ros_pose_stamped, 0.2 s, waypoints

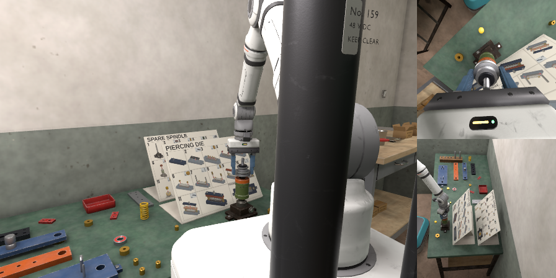R 582 -152 176, 0 -1 -100, 28 96 -1, 57. Base. Camera -225 290 462, 92 -35 -18, -35 -94 0
pose: {position: {x: 0.5819, y: -0.1524, z: 0.1764}, orientation: {x: -0.142, y: -0.990, z: 0.003, w: 0.002}}
gripper: {position: 0.0573}
base: {forward: 0.0000, left: 0.0000, turn_left: 0.000}

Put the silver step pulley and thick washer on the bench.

pose: {position: {x: 0.5819, y: -0.1524, z: 0.1964}, orientation: {x: -0.142, y: -0.990, z: 0.002, w: 0.002}}
gripper: {position: 0.0474}
base: {forward: -0.0003, left: 0.0000, turn_left: 0.000}
